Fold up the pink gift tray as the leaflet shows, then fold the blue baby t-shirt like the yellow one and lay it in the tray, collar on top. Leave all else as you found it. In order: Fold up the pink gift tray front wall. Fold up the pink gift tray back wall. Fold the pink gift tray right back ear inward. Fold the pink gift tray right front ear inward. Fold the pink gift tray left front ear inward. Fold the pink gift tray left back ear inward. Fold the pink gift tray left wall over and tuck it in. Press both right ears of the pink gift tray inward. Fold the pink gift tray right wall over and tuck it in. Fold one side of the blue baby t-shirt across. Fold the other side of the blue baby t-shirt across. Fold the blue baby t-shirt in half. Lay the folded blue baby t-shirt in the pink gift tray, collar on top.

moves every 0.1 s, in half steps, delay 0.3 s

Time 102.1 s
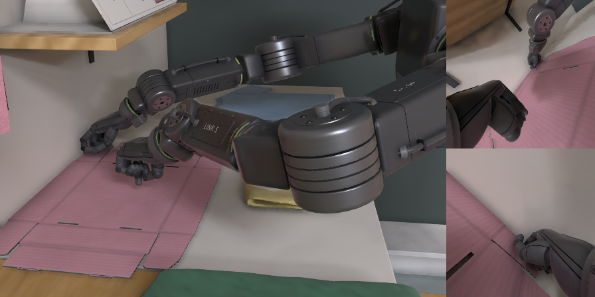C522 R427613515481598503403481515000t537566578i512576599m505536563r492534556l482533551e528564539 L458600456474595520574532441000t518463568i515460604m505463562r492467556l481468550e523553369

R499498472
R499498474
R499498474
R500498477
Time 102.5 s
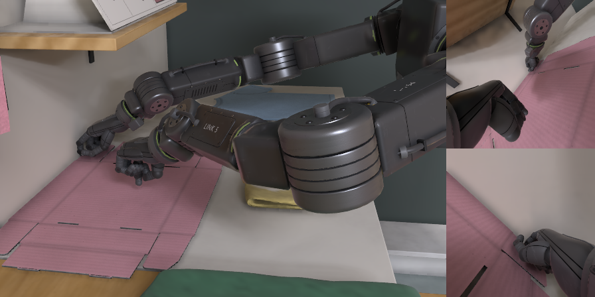C522 R427613510481598503403481515000t537566578i512576599m505536563r492534556l482533551e527564535 L458600456474595520574533441000t518463568i515460604m505463562r492467556l481468550e523553369

R499498479
R501498483
hold
hold
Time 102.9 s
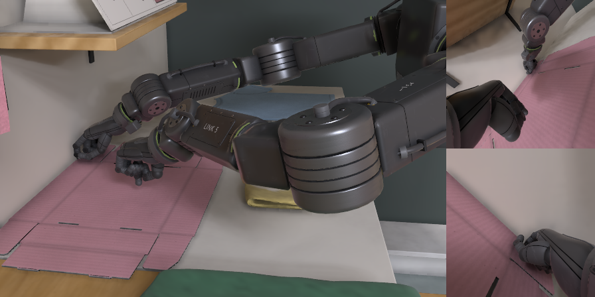C522 R426613506481598503403481515000t537566578i512576599m505536563r492534556l482533551e526564531 L458600456474595520574533441000t518463568i515460604m505463562r492467556l481468550e523553369

hold
hold
Rt503492509
Rt510478516
